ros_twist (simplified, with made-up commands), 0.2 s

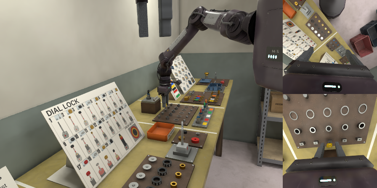R 176 -715 47, 0 0 -100, 69 72 0, 36. L 512 -6 476, 0 0 -100, 0 100 0, 110. Base. Camera 674 413 471, -28 -92 -27, -95 31 -6

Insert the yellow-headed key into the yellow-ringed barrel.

right_twist: {linear: {x: 0.000, y: 0.000, z: 0.000}, angular: {x: 0.00, y: 0.00, z: 0.00}}
right_gripper: {position: 0.000}
left_twist: {linear: {x: 0.000, y: 0.000, z: 0.000}, angular: {x: 0.00, y: 0.00, z: 0.00}}
left_gripper: {position: 0.110}
cmd_vel: {linear: {x: 0.000, y: 0.000}, angular: {z: 0.00}}
